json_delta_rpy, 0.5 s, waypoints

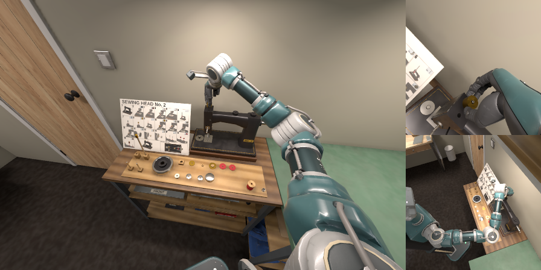R 686 -274 300, 0 1 -100, 97 -25 0, 19, tips 15 28 124, 24 61 125, 6 63 125, -9 40 59, -21 40 54. Base. Head -21 44. Camera 132 -33 654, 67 -25 -69, -35 -94 0

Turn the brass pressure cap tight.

{"arm": {"position": {"x": 0.7, "y": -1.5, "z": 1.0}, "rotation": {"roll": -0.6, "pitch": 0.0, "yaw": -39.7}, "grip": 0.21, "thumb": {"thumb_x": -0.2, "thumb_y": -1.3, "thumb_z": 0.1}, "index": {"index_x": 0.0, "index_y": 1.3, "index_z": -0.1}, "middle": {"middle_x": 0.1, "middle_y": 1.3, "middle_z": -0.2}, "ring": {"ring_x": -0.1, "ring_y": 0.1, "ring_z": -1.1}, "little": {"little_x": -0.2, "little_y": -0.3, "little_z": 0.0}}, "base": {"forward": -0.1, "left": 0.0, "turn_left": 0.0}}
